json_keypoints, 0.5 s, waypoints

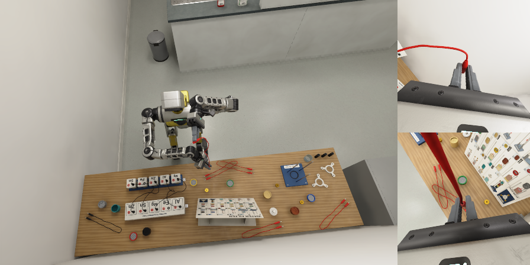R 463 182 1019, 34 55 -76, 90 -43 10, 11. L 454 119 1516, 99 -12 -7, 2 -39 92, 11. Base. Camera 859 144 2467, -42 -1 -91, 10 99 -5
{"right": {"points": [422.1, 116.7, 1111.1, 449.5, 188.8, 1017.9, 477.3, 175.6, 1021.0]}, "left": {"points": [335.4, 133.0, 1525.0, 454.6, 112.6, 1530.4, 453.9, 124.5, 1501.9]}, "base": [0.0, 0.0, 0.000]}

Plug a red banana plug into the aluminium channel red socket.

{"right": {"points": [522.5, -10.2, 1124.7, 565.1, 54.3, 1032.3, 581.0, 42.3, 1033.4]}, "left": {"points": [403.7, 64.4, 1479.1, 522.0, 64.3, 1456.5, 517.2, 75.0, 1440.3]}, "base": [0.1, 0.0, 0.000]}
